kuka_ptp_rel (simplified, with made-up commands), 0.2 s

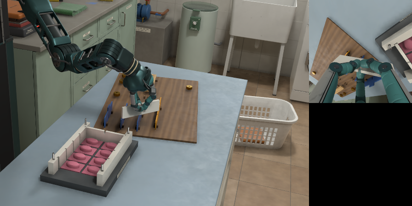R joints 31 49 70 44 -89 146, 619 -189 141, 10 28 -95, -94 -30 -19, 3, tips 0 -7 151, 6 4 150, -14 8 153. Torso joints 673. Base. Camera 984 -1466 800, -22 87 -44, 96 28 8

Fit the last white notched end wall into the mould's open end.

PTP_REL {A1 4.00, A2 1.24, A3 -2.69, A4 -2.22, A5 3.46, A6 1.50}
GRIP(0.0)
